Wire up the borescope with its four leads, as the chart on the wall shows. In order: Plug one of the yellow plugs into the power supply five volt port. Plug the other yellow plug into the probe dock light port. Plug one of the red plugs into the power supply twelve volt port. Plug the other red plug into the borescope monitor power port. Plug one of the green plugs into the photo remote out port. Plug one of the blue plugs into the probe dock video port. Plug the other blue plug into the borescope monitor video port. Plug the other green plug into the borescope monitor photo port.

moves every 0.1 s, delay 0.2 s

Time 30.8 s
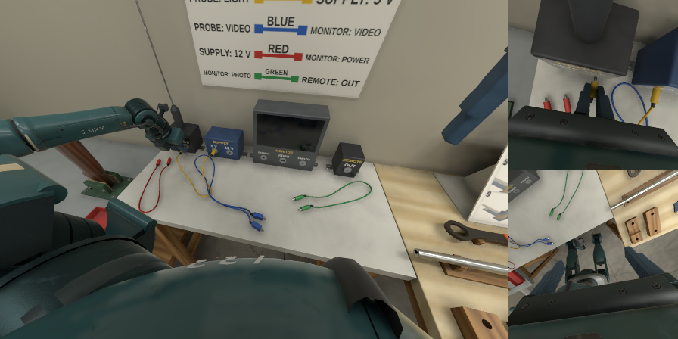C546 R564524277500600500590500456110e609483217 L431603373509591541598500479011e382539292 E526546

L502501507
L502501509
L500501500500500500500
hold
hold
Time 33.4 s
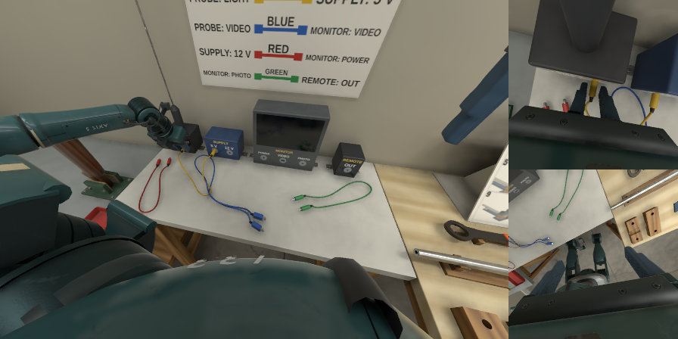C546 R564524277500600500590500456110e609483217 L431603375509591541598500479027e383538294 E526546

hold
L498491496
L494481490500499500500
L484475483500494500500
L473475479500488500500
L462487479500483500500
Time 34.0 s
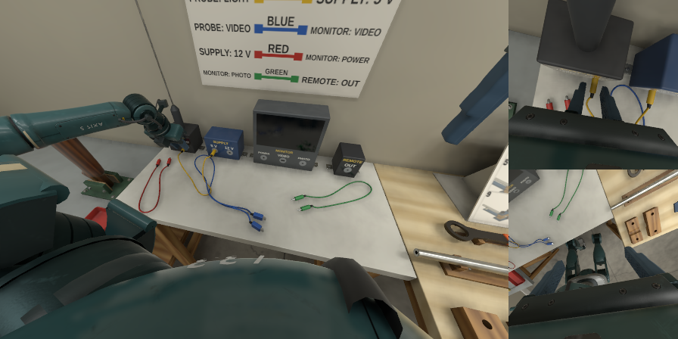C546 R564524277500600500590500456110e609483217 L430597372509591541598500480027e380539288 E526546

L457502483500482500500e491514469
L463518487500483500500e494511476
L475528492500486500500
L487527495500492500500
L494518499
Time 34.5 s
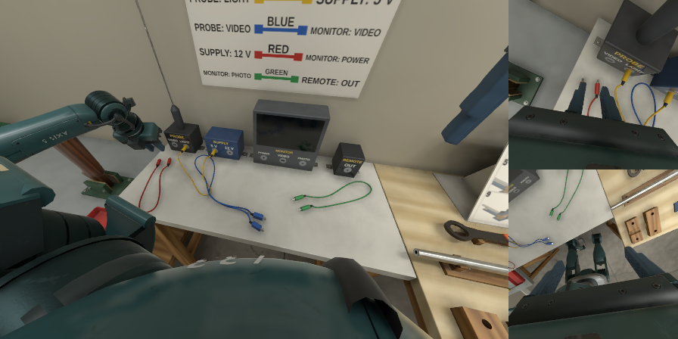C546 R564524277500600500590500456110e609483217 L411597363496590543600500510027e376544274 E526546

L498509500
hold
hold
hold
L500501500500499500500
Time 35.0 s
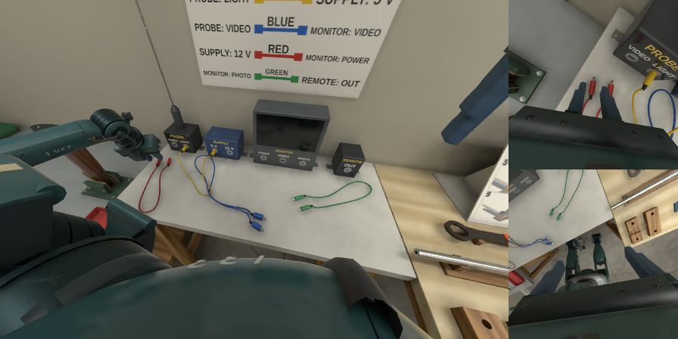C546 R564524277500600500590500456110e609483217 L409604362494590543599500514027e376544274 E526546

L500503501499497500500
L500505501
L500506501
L500506500
L500506500
L500506500
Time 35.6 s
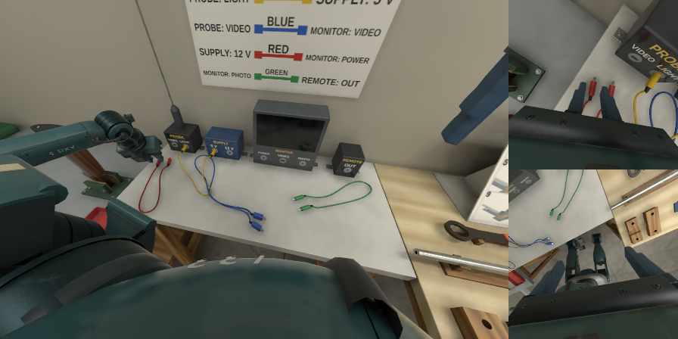C546 R564524277500600500590500456110e609483217 L408606363493591542599500517027e376544275 E526546

L500506500
L500505500
L500505500
L500506500
L500506500
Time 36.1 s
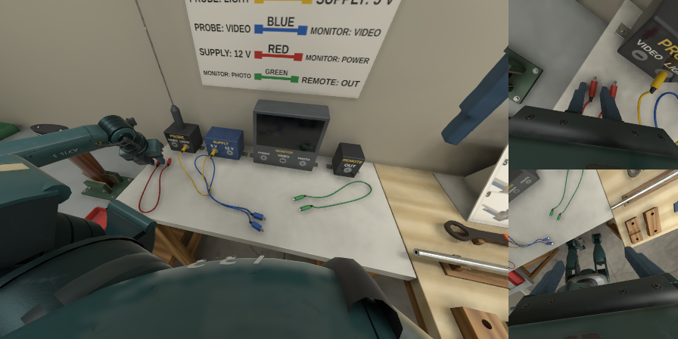C546 R564524277500600500590500456110e609483217 L409609363493591542599500517027e377543276 E526546

L500500500
hold
hold
hold
hold
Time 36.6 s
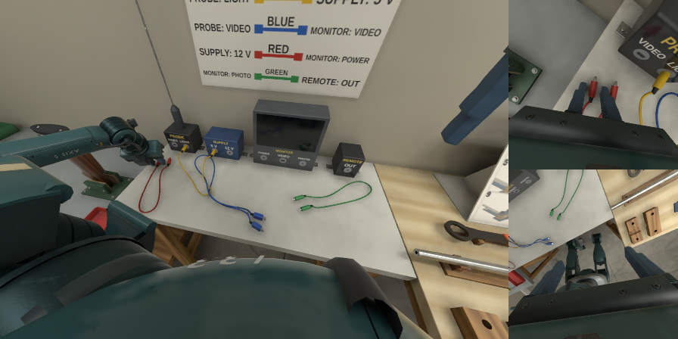C546 R564524277500600500590500456110e609483217 L409610363493591542599500517027e377543276 E526546

hold
L500500500500500500473
hold
hold
hold
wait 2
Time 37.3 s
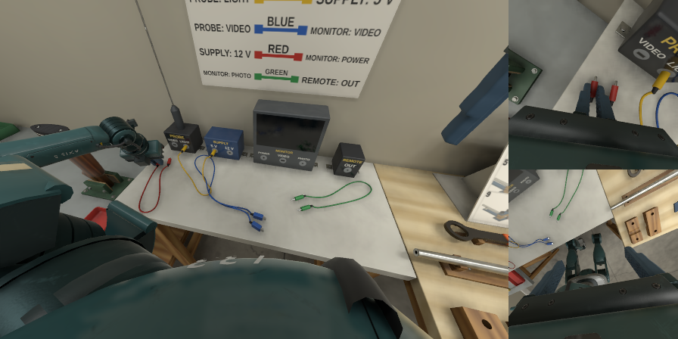C546 R564524277500600500590500456110e609483217 L409610363493591542599500517011e377543276 E526546

L502486500
L506470499
L512453499500502501500
L518442498500505501500e501503503
L525438495500507500500
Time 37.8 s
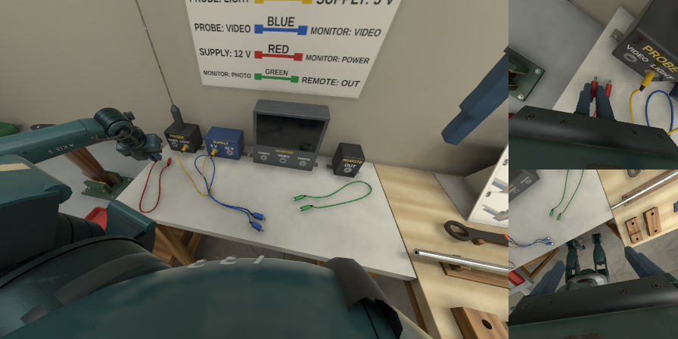C546 R564524277500600500590500456110e609483217 L410601362493591542599500516011e376543276 E526546

L531440493500507500500
L540448489499507500500
L549457486499508500500
L558474483500508500500
L563490480500508500500
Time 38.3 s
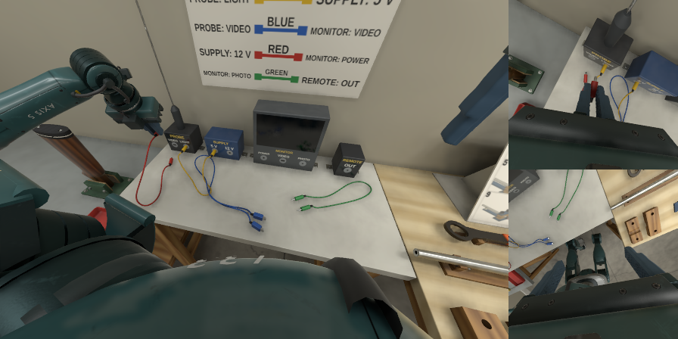C546 R564524277500600500590500456110e609483217 L427571358498591542600500504011e378541281 E526546

L564505481500508500500
L562518484499507500500
L554535490499507499500
L543548498500508499500e521494526
L531556507500508499500e518500522
